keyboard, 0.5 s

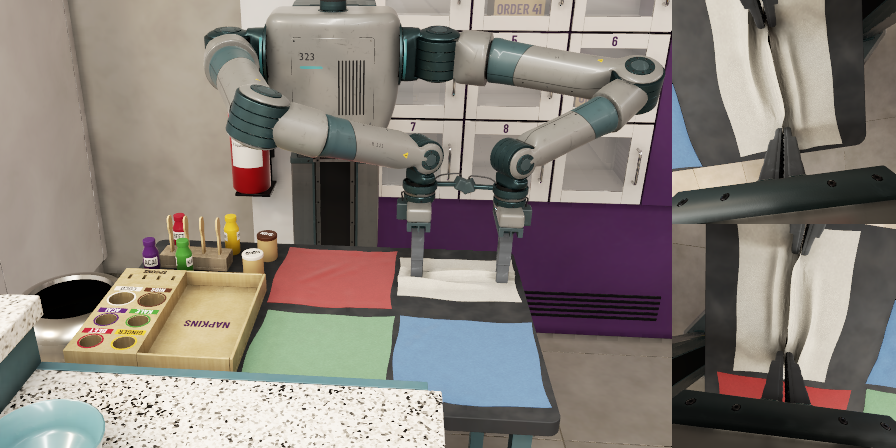R 167 714 1335, 1 100 -1, -11 -1 -99, 4. L 343 718 1316, 0 100 -1, 11 1 99, 3. Base. Camera 731, 0 41 91, 100 1 0

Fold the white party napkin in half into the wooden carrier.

R> r5 q1 x4 L> r8 z2
